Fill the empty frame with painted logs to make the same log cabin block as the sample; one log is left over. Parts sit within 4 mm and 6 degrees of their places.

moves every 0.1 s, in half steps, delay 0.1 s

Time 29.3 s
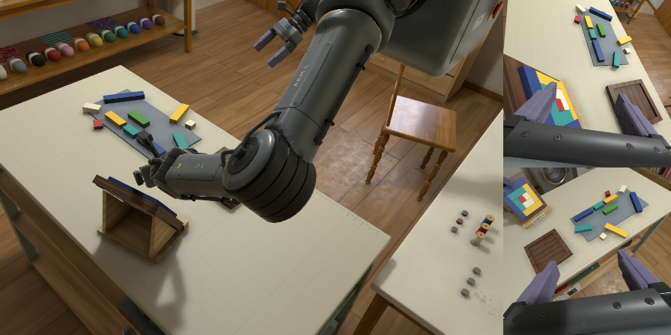C542 R520655554432567472460498592094e642600568 L454678440472564572588487546094e510586344

hold
L500488500
L500468500
L498456499
L500456500
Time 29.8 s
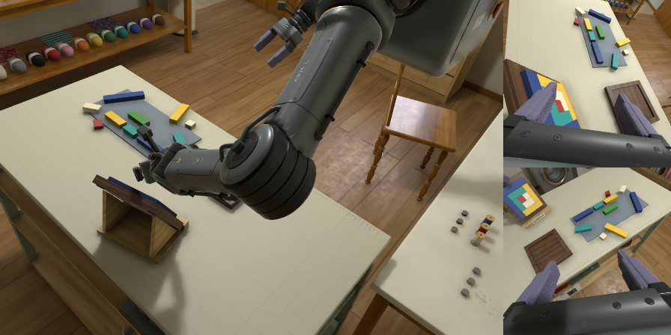C542 R520655554432567472460498592094e642600568 L454671440472564571588487546094e508581342

L502468501
L500486500
hold
hold
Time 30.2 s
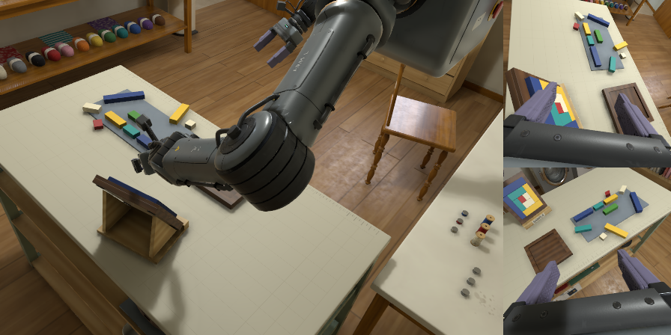C542 R520655554432567472460498592094e642600568 L454668440472564572588487546094e507577340

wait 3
B500498503
B501496508
B501493514
B501490520
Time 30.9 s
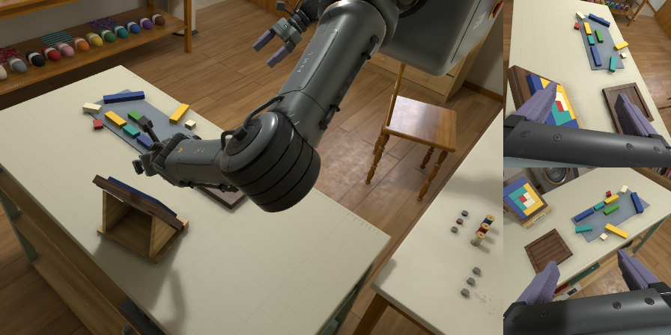C542 R519655554432567470458498591094e640600570 L455668438470564571586487548094e511577340

L502500501 B502487525
B502485530
B503483536
B503480541
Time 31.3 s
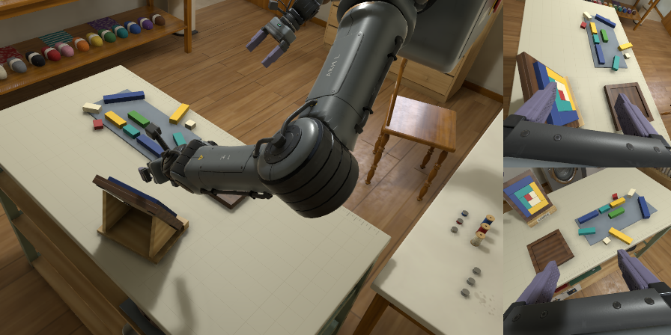C542 R513656552435567464450498586094e632600580 L460668431464564568582487556094e525577338

B503478545
B504475549
B505473554
B505471559
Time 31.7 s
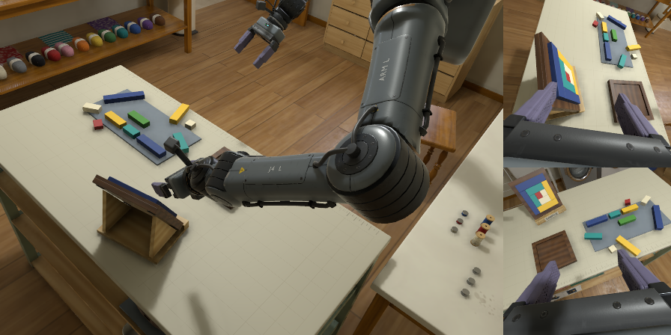C542 R504656548441567455437498578094e618600594 L470668420454564562572487568094e548577339

B505470562
B506468566
B507466569
B507464572
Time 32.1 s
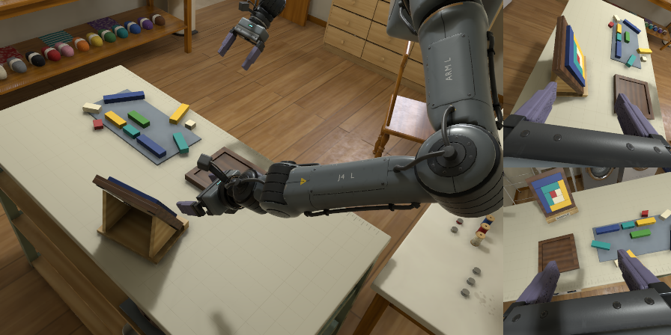C542 R493656541452567444423498563094e595600608 L485668409443564551557487581094e578577344

B507463575
B507462577
B507461580
B508460581
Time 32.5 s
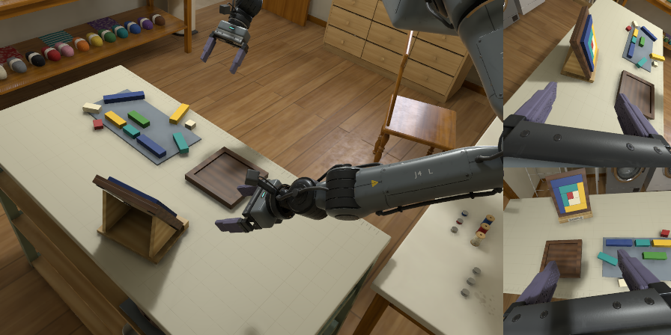C542 R481656528469567433409498541094e566600619 L509668399431564534534487593094e611577359

B508459583
B508459584
B508459584
B508458584
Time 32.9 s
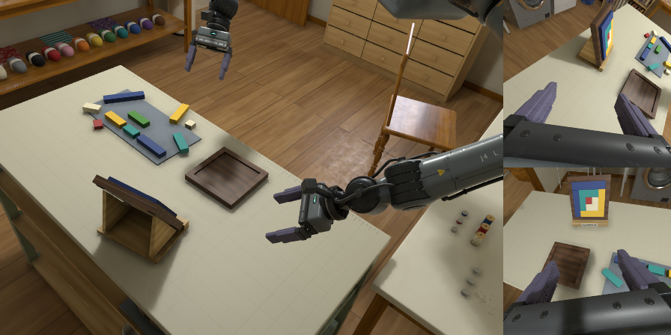C542 R474656513487567427401498516094e532600623 L534668395425564515508487599094e642577383

B508458584
B508459584
B508459584
B508460582
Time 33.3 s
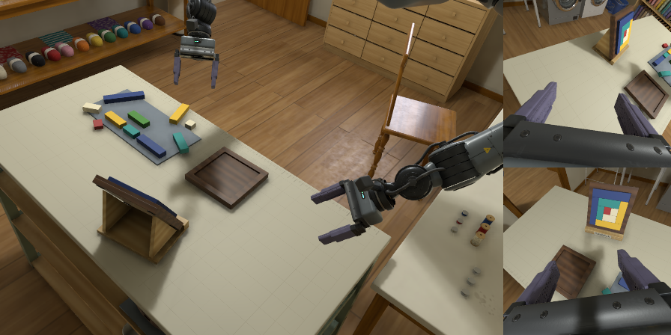C542 R470656499504567426400498493094e498600618 L555668398423564498486487598094e667577415

B508461580
B508461578
B507462576
B507464573
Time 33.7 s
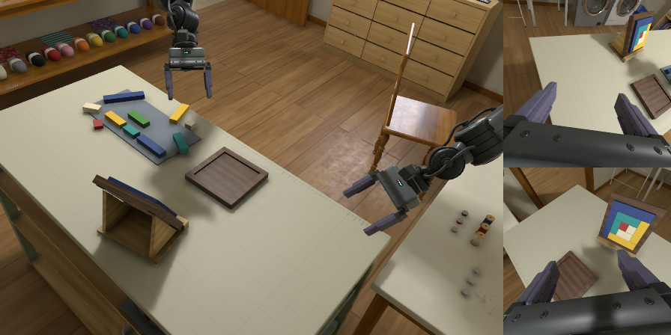C542 R470656481523567430406498467094e468600606 L579668407427564477460486591094e681577449

B506466570
B506467567
B506469564
B505470560
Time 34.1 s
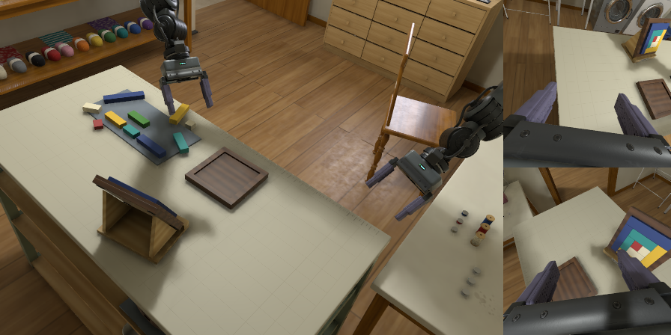C542 R473656470536567435413498450094e446600589 L593668416432564464444486582094e686577480

B504472556
B504475551
B504477546
B504479542
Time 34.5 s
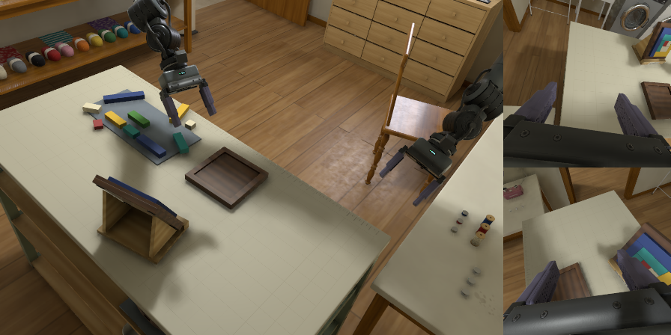C542 R477655460545567442422498437094e431600574 L605668427438564454432487572094e686577505

B503482538
B502484532
B502487527
B501489521
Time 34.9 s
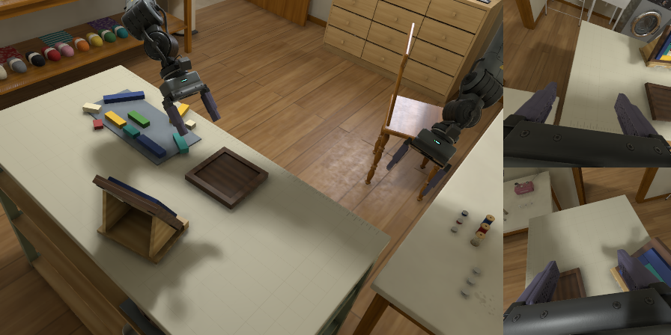C542 R480656455551567447429498429094e423600563 L611668434444564448425487565094e684577520

B501492516
B501495511
hold
hold
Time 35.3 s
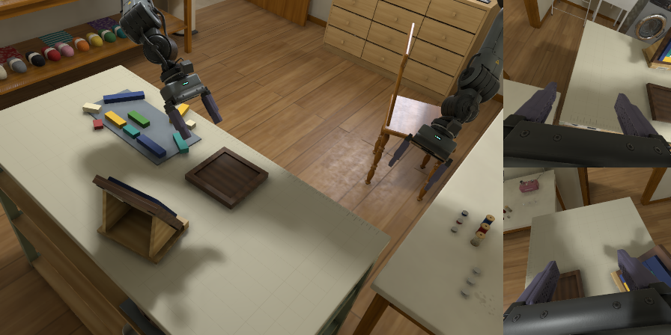C542 R482655453553567448432498427094e421600559 L613668437445564446423487562094e683577525

hold
hold
R493508510500500500460
R483518522502500501460
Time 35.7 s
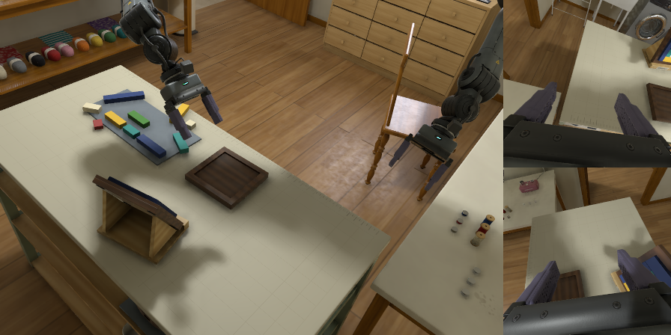C542 R481656453553567448432498427094e420600560 L613668437445564446423487562094e683577525

R470534540503500502460
R458550556503498502500
R444564573505498504466
R438572581505500504500
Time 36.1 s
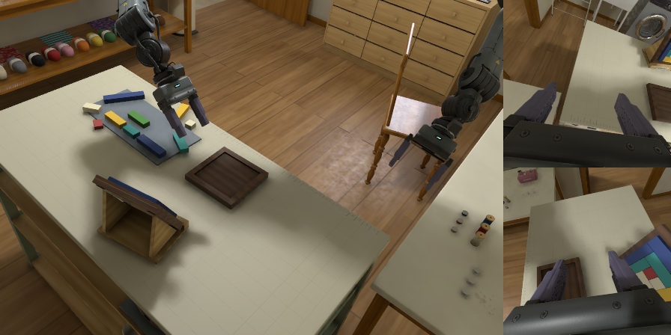C542 R472666465552570451433498426053e417597569 L613668437445564446423487562094e683577525

R436574584505500504500
R436574584506498505500
R434574583506498505500
R436574584505498504500
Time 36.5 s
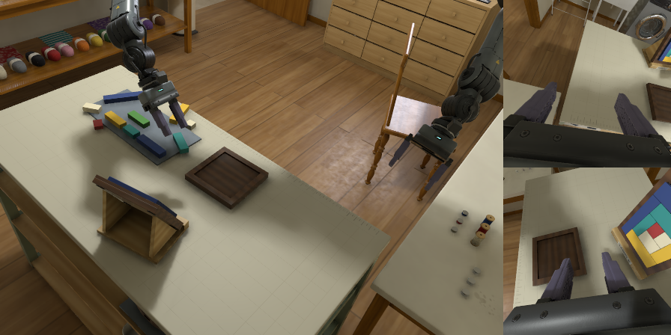C542 R457683483550574454433499426047e414592579 L613668437445564446423487562094e683577525

R436574587506500505500
R436574584505500506500
R440572580504498505500
R445568576505498504500
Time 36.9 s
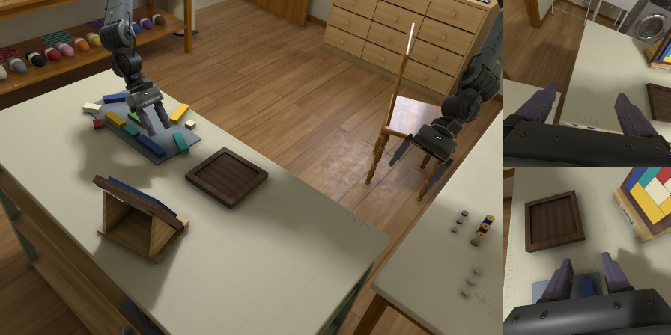C542 R443699502548577457434499425047e414591584 L613668437445564446423487562094e683577525

R450562565505500504500
R458558556505500504500
R472544537
R485530519502500501500
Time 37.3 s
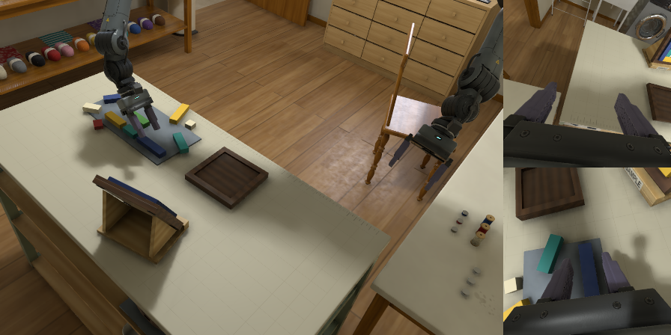C542 R433711514546579460434500425047e416594584 L613668437445564446423487562094e683577525

R494516508
hold
hold
hold
R502508497
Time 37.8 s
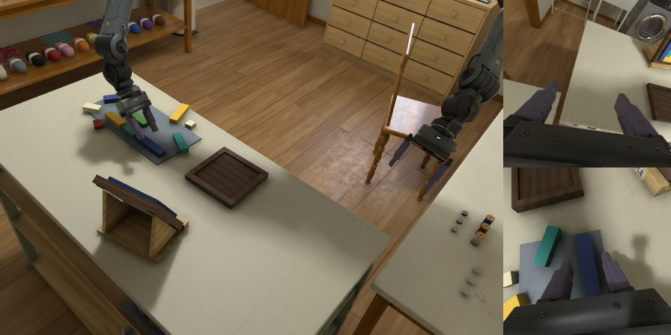C542 R433713515546579460434500425047e417595583 L613668437445564446423487562094e683577525

R505518496e504510485
R512530494e508516476
R510538493e512522471
R510534493e511520476
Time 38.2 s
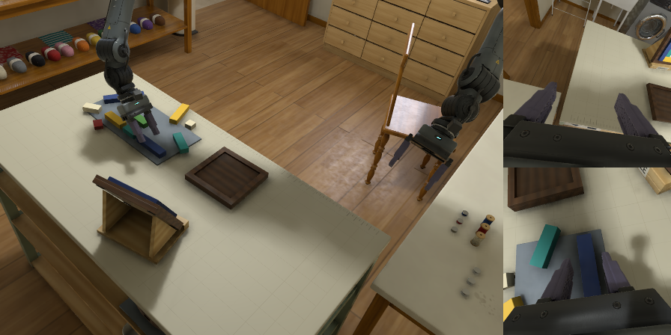C542 R435720514546579460434500425047e419599579 L613668437445564446423487562094e683577525

R506522495e506512485
hold
R500502500
hold
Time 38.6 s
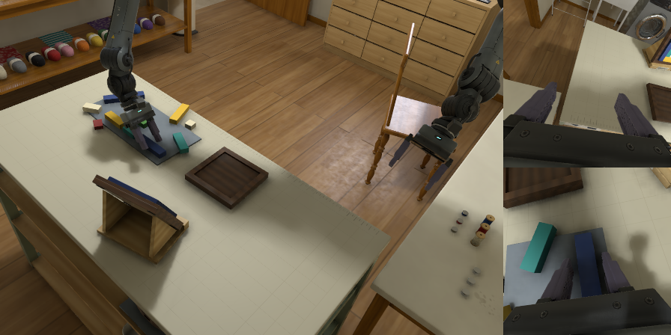C542 R435722513546579460434500425047e420600577 L613668437445564446423487562094e683577525

R500502500502500501460
R500502500500500500460
R500500500500500500460
hold
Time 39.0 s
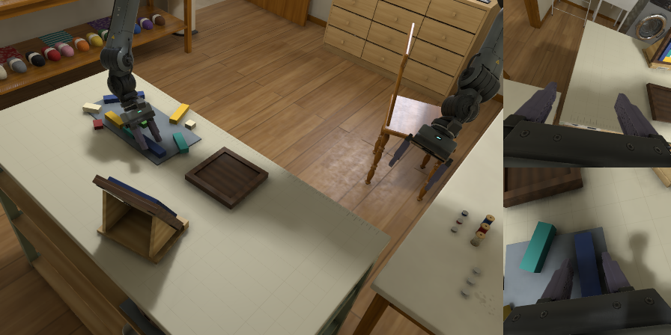C542 R435723513546579460434500425047e420601576 L613668437445564446423487562094e683577525

R500500500500500500460
R500500500500500500469
hold
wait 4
R500488500
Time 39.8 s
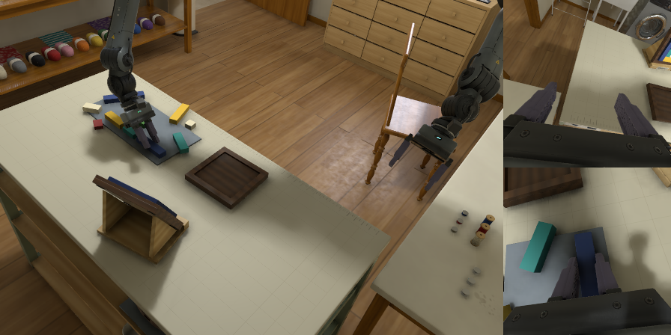C542 R435723513546580460434500425028e420600577 L613668437445564446423487562094e683577525

R501470498
R506448495500508500500
R521434489500520500500
R543442477500538500500
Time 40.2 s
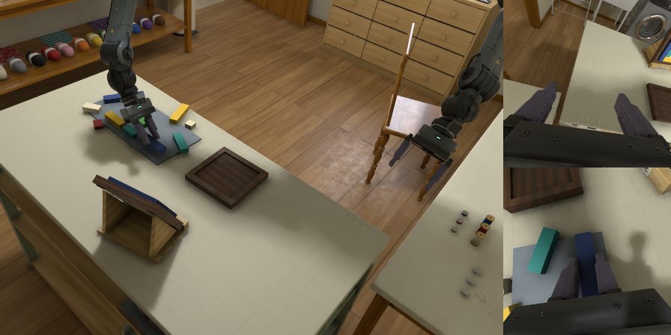C542 R437714512543580459431500428028e415593583 L613668437445564446423487562094e683577525

R564462466500554500500
R575480461498562499500
R573490460497566500500e533536523
R570496460499566502500e545552517
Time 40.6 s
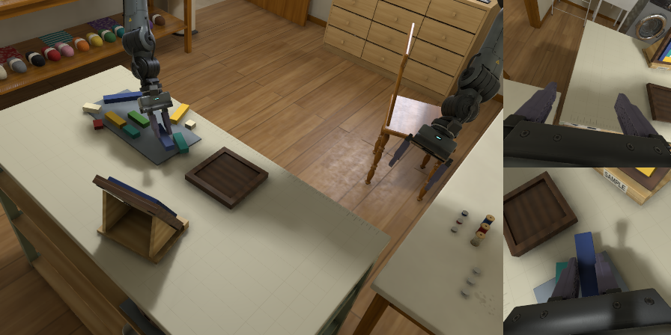C542 R450707505524580445408500461028e419595591 L613668437445564446423487562094e683577525

R571498463500564500500
R571502466500564500500
R570504468499566502500
R571506469499566502500
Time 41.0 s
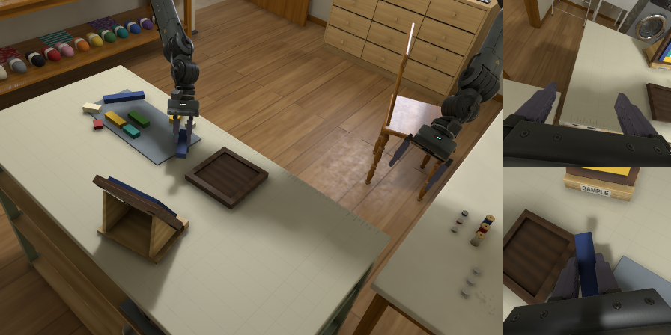C542 R465706497494580440400500510028e435612593 L613668437445564446423487562094e683577525

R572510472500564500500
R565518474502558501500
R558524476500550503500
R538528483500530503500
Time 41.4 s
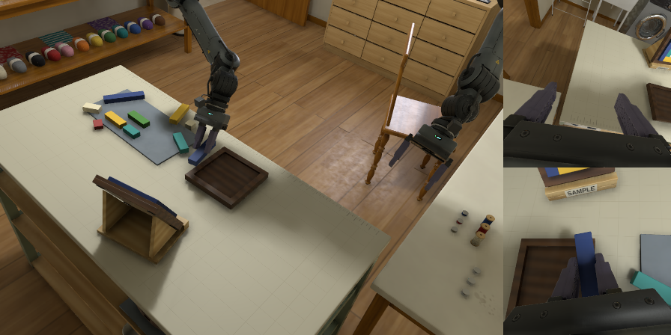C542 R480709492469580449416501554028e462628585 L613668437445564446423487562094e683577525

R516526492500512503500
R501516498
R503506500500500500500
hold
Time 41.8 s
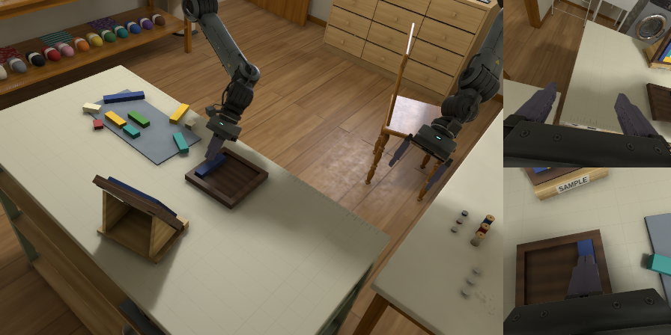C542 R484714491463580453421500562000e467630582 L613668437445564446423487562094e683577525

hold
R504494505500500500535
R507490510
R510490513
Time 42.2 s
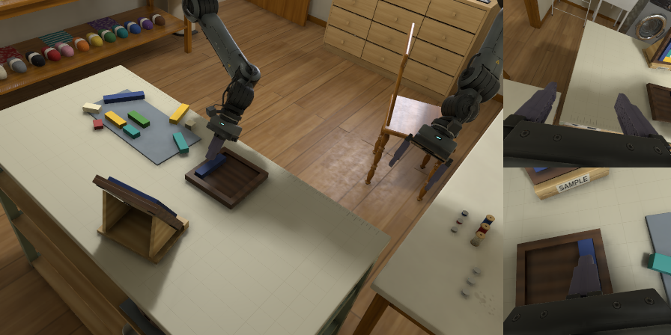C542 R484713492463580453422500562000e467629582 L613668437445564446423487562094e683577525

R509490512
R505492506
hold
R500500500
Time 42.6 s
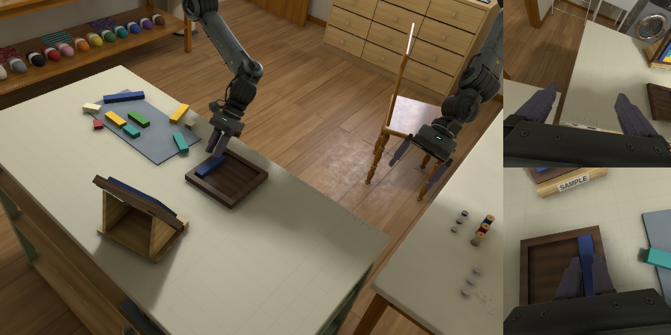C542 R486711494463580453421500562035e467629583 L613668437445564446423487562094e683577525

hold
hold
hold
R500508497
R496518495
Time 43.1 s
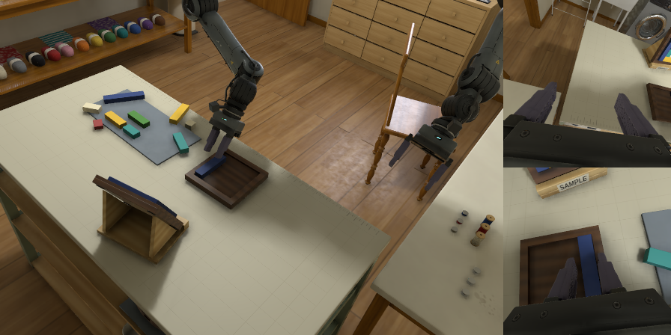C542 R486712494463580453421500562035e468629583 L613668437445564446423487562094e683577525

R493532492
R493540490
R494534491
R498522493500498500500
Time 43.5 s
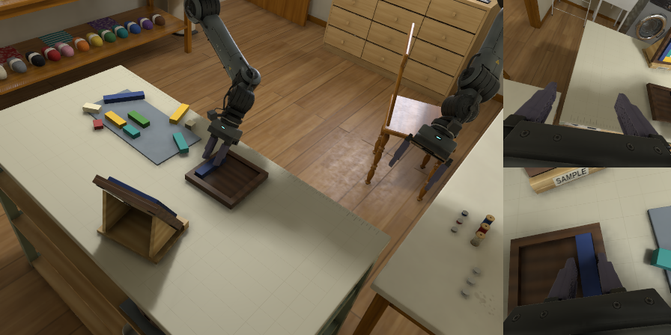C542 R484719492462580453422500562035e470630580 L613668437445564446423487562094e683577525

R497510498
R498502499
hold
R500500500500500500465
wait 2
R500502500
hold
